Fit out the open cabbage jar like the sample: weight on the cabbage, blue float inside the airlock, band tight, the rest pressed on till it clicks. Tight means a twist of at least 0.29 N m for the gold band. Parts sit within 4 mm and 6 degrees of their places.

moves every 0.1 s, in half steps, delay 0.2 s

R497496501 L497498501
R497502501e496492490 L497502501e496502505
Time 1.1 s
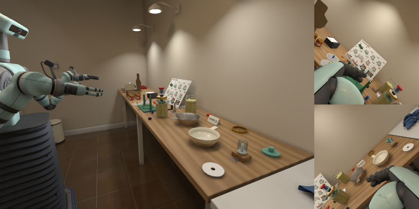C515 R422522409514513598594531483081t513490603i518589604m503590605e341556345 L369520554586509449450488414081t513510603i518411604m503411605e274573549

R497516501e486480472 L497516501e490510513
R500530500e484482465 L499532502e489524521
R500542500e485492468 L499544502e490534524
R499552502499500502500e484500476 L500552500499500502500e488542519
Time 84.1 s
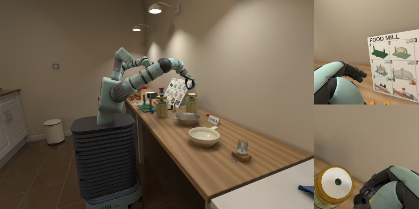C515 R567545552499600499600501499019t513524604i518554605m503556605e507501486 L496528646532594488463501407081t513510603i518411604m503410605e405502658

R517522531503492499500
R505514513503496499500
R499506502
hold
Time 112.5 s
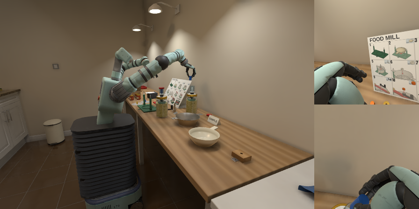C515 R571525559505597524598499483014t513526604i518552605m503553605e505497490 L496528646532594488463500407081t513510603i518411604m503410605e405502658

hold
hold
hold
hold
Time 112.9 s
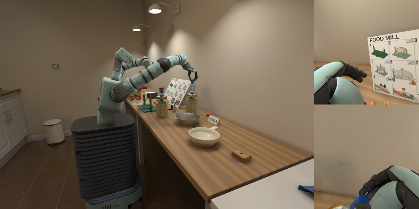C515 R572529558506597524598498483014t513526604i518552605m503553605e506498489 L496528646532594488463500407081t513510603i518411604m503410605e405502658

R498508499496500498500
R496518500491500496500
R496520498
R499518497m500496498
R497518497
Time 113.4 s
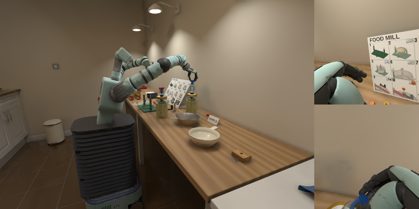C515 R572532559507598520598496483014t513526604i518552605m503553605e506499490 L496528646532594488463500407081t513510603i518411604m503410605e405502658

R497516497e509516499
R499516497e510518502
R497516497t501507498i499495499m501497499
R497510497t500503500i500498500m500499500
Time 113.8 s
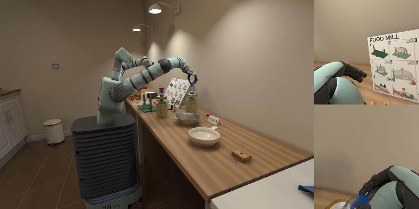C515 R572536559507598520598496483014t513526604i518552605m503553605e507501489 L496528646532594488463500407081t513510603i518411604m503410605e405502658

Rt500499500i500501500m500501500
Rt500499500i500501500m500501500
Rt500499500i500502500m500502500
Rt500498500i500503500m500503500
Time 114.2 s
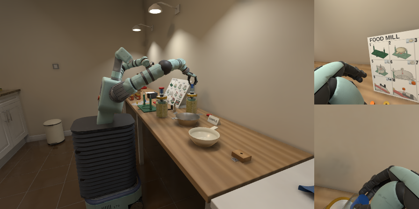C515 R572539559507598520598496483017t513524604i518553605m503553605e508502488 L496528646532594488463500407081t513510603i518411604m503410605e405502658

Rt500494500i500507500m500506500
Rm500506500
hold
Ri500502500
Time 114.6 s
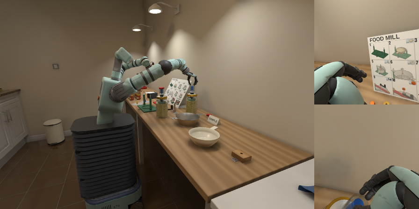C515 R572539559507598520598496483024t513521604i518557605m503558605e508502488 L496528646532594488463500407081t513510603i518411604m503410605e405502658

hold
hold
hold
hold
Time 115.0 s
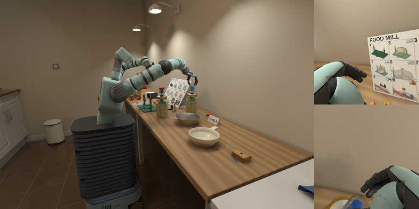C515 R572539559507598520598496483030t513518604i518561605m503561605e508502488 L496528646532594488463500407081t513510603i518411604m503410605e405502658

hold
R493482486501504498500t500497500i500503500m500503500
R486466470505510498500
R474464442512518498500t500492500i500508500m500508500
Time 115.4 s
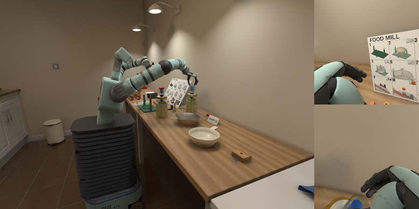C515 R572538558508598520598496482031t513518604i518561605m503561605e507501487 L496528646532594488463500407081t513510603i518411604m503410605e405502658

R465470418514526497500t500498500i500502500m500502500
R462474404513532499500t500493500i500506500m500506500
R460478399511534500500t500490500i500509500m500509500
R457482400506536500500
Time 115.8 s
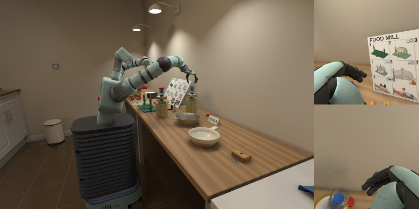C515 R566532545514595526594496467041t513513604i518566606m503566605e504496471 L496528646532594488463500407081t513510603i518411604m503410605e405502658

R457486400504536502500
R457490400501534503500
R457492400500532504500
R461494406500534504500
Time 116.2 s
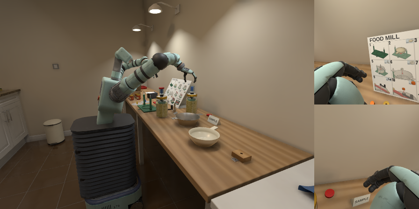C515 R558528523521594527582498443059t512503604i518575606m503575605e496493455 L496528646532594488463500407081t513510603i518411604m503410605e405502658

R465496418501532503500
R472496436500526500500
R481498453499518502500
R488498476499510502500
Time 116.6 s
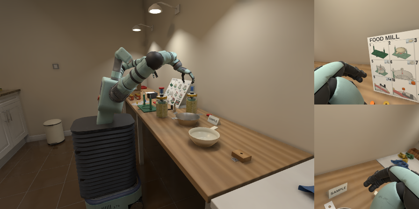C515 R550528504526594523567500426060t512503604i518575606m503575605e490493444 L496528646532594488463500407081t513510603i518411604m503410605e405502658

hold
hold
R498496499
hold
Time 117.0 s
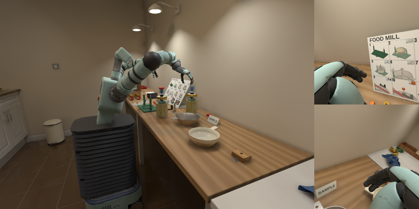C515 R548528500527594521562500422060t512503604i518575606m503575605e489493442 L496528646532594488463500407081t513510603i518411604m503410605e405502658

hold
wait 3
R496496498 B500498500
B501493500
B502485500
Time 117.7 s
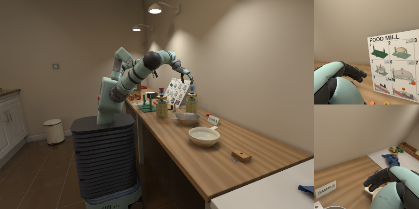C515 R548528500527594521562500421060t512503604i518575606m503575605e489493442 L496528646532594488463500407081t513510603i518411604m503410605e405502658

B502476500
B503468501
B504461501
R500498496 B505455501
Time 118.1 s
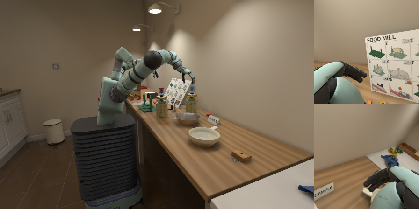C515 R551527494527594521562500422060t512503604i518575606m503575605e493493433 L499528639532594487463500407081t513510603i518411604m503410605e409502649

B505449501
B506444501
B506440500
B507436500
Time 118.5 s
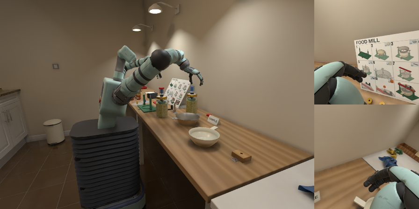C515 R561528475527594521562500422060t512503604i518575606m503575605e503493414 L508528620532594488464500407081t513510603i518411604m503410605e418502629

B507433501
B507431501
B507431501
B507431501
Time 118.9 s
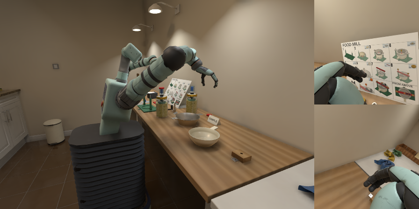C515 R573528449526594521562500422060t512503604i518575606m503575605e516493387 L520528594532594488464500407081t513510603i518411604m503410605e431502602

B507432501
B507434501
B507437501
B506441501
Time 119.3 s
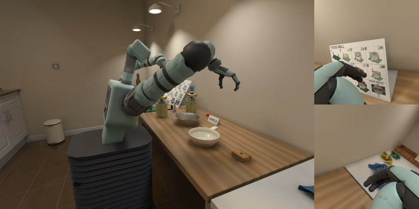C515 R587528421526594521563500422060t512503604i518575606m503575605e529493360 L533528567532594488464501407081t513510603i518411604m503410605e443502575

B505446501
B505452501
B505458500
B504465500
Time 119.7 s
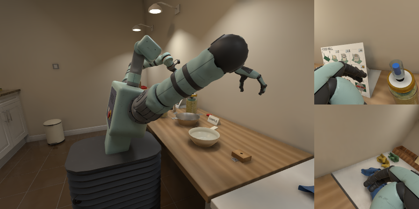C515 R598528399526594522563500422060t512503604i518575606m503575605e540493339 L544527543532594488464501407081t513510603i518411604m503410605e454502553

B503472501
B502480501
B501488500
hold
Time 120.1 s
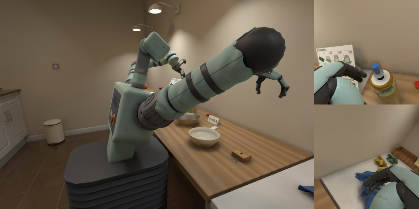C515 R605528386526594522563500422060t512503604i518575606m503575605e546493327 L550528531532594488464501407081t513510603i518411604m503410605e459502542

hold
hold
hold
hold
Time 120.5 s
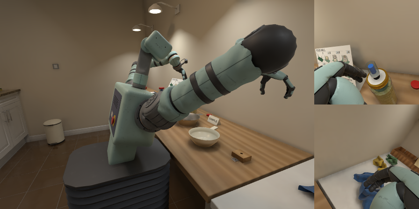C515 R605527385526594521563500422060t512503604i518575606m503575605e546493326 L551528530532594488464500407081t513510603i518411604m503410605e460502541

hold
hold
hold
L500498500m500501500
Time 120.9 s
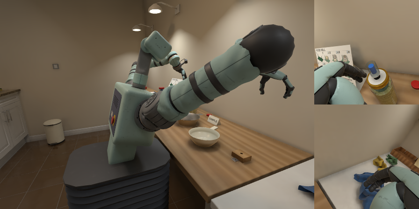C515 R605528384526594522563500422060t512503604i518575606m503575605e546493326 L551528529532594488464501407081t513510603i518411604m503410605e460502541

L519506501501502503500t500495501i500505501m500505500
L540516504503504503500t500493501i500507501m500508500
L560528506502508505500t500489501i500512501m500512500
L573538507502510505500t500494500i500505500m500510500
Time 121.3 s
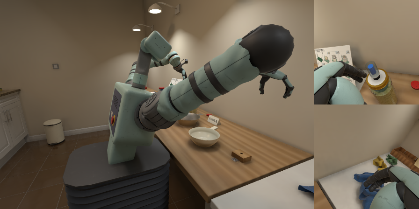C515 R605527385526594521563500422060t512503604i518575606m503575605e546493326 L554529530531594488463501407081t513508604i518414605m503413605e464501540

L577550508501508503500t500495500i500504500m500505500
L572560509502506501500m500501500
L566568508502508501500t500488501i500508501m500504500
L560572506501508503500t500497500i500502500m500502500
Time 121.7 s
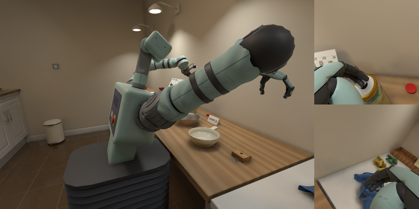C515 R605528385526594521563500422060t512503604i518575606m503575605e546493326 L570539532527596488458500409065t513500604i518422605m504423605e478503538

L557574504502506505500t500492500i500504500m500503500
L554578505504506506500t501481497i500512499m500507499
L552582506505506504500t500503500i500499500m500499500
L550582506506504507500m500498500
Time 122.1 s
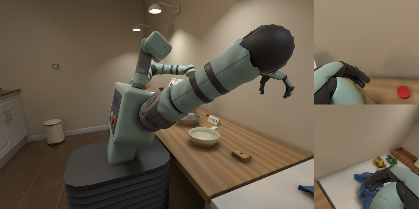C515 R605528385526594522563500422060t512503604i518575606m503575605e546493326 L584556533522597488453499412054t513492605i518426606m504426605e491509536

L548582505510504513500
L547584502512506518500
L545582501512506518500
L540574502513504516500
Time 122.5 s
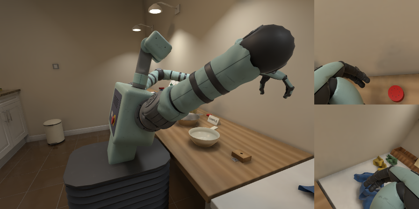C515 R605528385526594521563500422060t512503604i518575606m503575605e546493326 L595575535513599492449500414057t513495605i518425606m504425605e506519529

L530556502510504513500
L519536501506502507500
L506516500503500503500
hold
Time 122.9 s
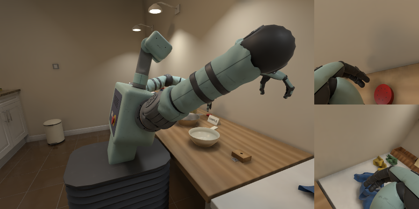C515 R605528385526594522563500422060t512503604i518575606m503575605e546493326 L603590535501600499447499415059t513496605i518425606m504425605e517528521

L496498500
hold
L497498501
L500500504501496498500
